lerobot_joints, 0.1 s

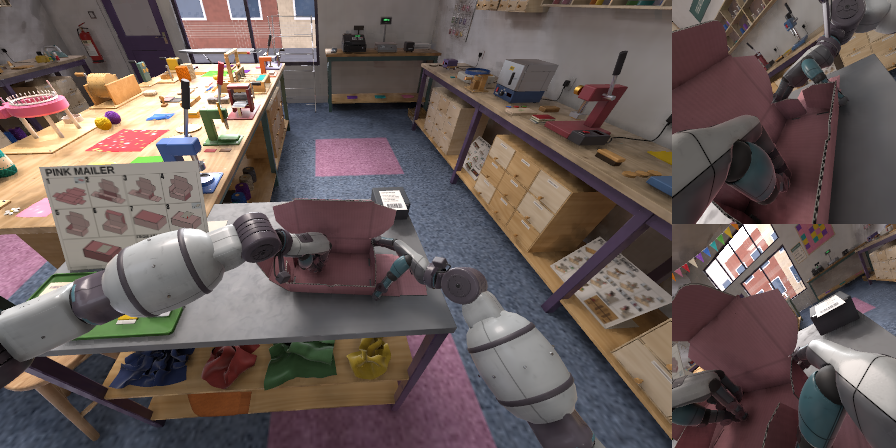R joints 27 30 -13 111 68 -44 38, 651 -90 42, 3 91 -41, 100 -4 -2, 119, tips -10 -29 138, 33 151 143, 5 148 151. L joints 71 47 -67 115 50 -50 11, 653 54 22, 14 -5 -99, -60 79 -12, 0, tips 18 -53 151, 25 -64 155, 9 -55 79. Torso joints 483. Base. Head 0 42. Camera 192 -1 605, 75 0 -67, 0 -100 0
{"right_j1.pos": 26.7, "right_j2.pos": 29.7, "right_j3.pos": -13.1, "right_j4.pos": 111.1, "right_j5.pos": 68.0, "right_j6.pos": -44.3, "right_j7.pos": 37.8, "right_grip.pos": 100, "right_thumb_x.pos": -10.4, "right_thumb_y.pos": -29.0, "right_thumb_z.pos": 138.0, "right_index_x.pos": 33.2, "right_index_y.pos": 150.8, "right_index_z.pos": 143.5, "right_middle_x.pos": 5.4, "right_middle_y.pos": 148.1, "right_middle_z.pos": 151.5, "left_j1.pos": 71.4, "left_j2.pos": 47.2, "left_j3.pos": -66.7, "left_j4.pos": 114.6, "left_j5.pos": 50.5, "left_j6.pos": -50.4, "left_j7.pos": 10.8, "left_grip.pos": 0, "left_thumb_x.pos": 17.9, "left_thumb_y.pos": -53.2, "left_thumb_z.pos": 151.1, "left_index_x.pos": 25.1, "left_index_y.pos": -64.1, "left_index_z.pos": 155.0, "left_middle_x.pos": 8.5, "left_middle_y.pos": -55.5, "left_middle_z.pos": 78.9, "t1.pos": 483.4, "forward.pos": 0.0, "left.pos": 0.0, "turn_left.pos": 0.0, "pan.pos": 0.0, "tilt.pos": 42.0}

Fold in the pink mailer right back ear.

{"right_j1.pos": 27.3, "right_j2.pos": 29.6, "right_j3.pos": -13.6, "right_j4.pos": 110.7, "right_j5.pos": 68.2, "right_j6.pos": -44.5, "right_j7.pos": 37.1, "right_grip.pos": 100, "right_thumb_x.pos": -10.4, "right_thumb_y.pos": -28.0, "right_thumb_z.pos": 138.0, "right_index_x.pos": 24.2, "right_index_y.pos": 142.8, "right_index_z.pos": 147.5, "right_middle_x.pos": 5.3, "right_middle_y.pos": 148.0, "right_middle_z.pos": 151.6, "left_j1.pos": 70.3, "left_j2.pos": 46.7, "left_j3.pos": -67.3, "left_j4.pos": 112.6, "left_j5.pos": 50.0, "left_j6.pos": -48.3, "left_j7.pos": 9.9, "left_grip.pos": 0, "left_thumb_x.pos": 25.6, "left_thumb_y.pos": -81.8, "left_thumb_z.pos": 137.7, "left_index_x.pos": 31.7, "left_index_y.pos": -31.1, "left_index_z.pos": 138.0, "left_middle_x.pos": 8.6, "left_middle_y.pos": -55.5, "left_middle_z.pos": 78.8, "t1.pos": 482.1, "forward.pos": 0.1, "left.pos": 0.0, "turn_left.pos": 0.0, "pan.pos": -0.1, "tilt.pos": 42.0}
